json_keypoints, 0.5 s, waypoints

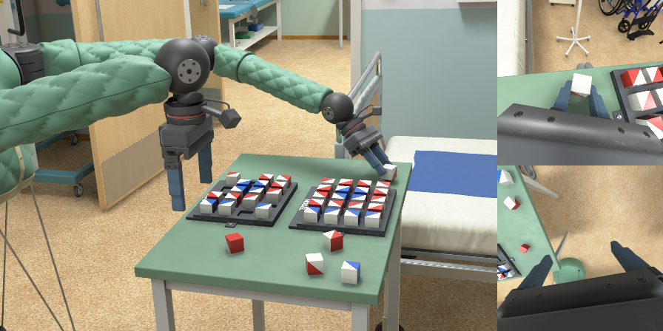R 847 -373 270, 0 0 -100, 0 -100 0, 110. L 1074 386 37, 66 -24 -71, -34 -94 0, 31. Camera 1277 -1334 695, -30 89 -35, 95 30 -5
{"right": {"points": [847.3, -372.4, 389.6, 847.2, -307.5, 269.5, 847.0, -437.5, 269.6]}, "left": {"points": [995.1, 415.6, 122.0, 1065.5, 362.5, 36.8, 1083.0, 410.4, 36.7]}}

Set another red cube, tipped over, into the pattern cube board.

{"right": {"points": [847.1, -373.0, 389.5, 846.9, -308.3, 269.4, 846.8, -438.3, 269.7]}, "left": {"points": [969.2, 389.0, 199.1, 1012.2, 339.5, 96.5, 1033.1, 375.0, 96.4]}}
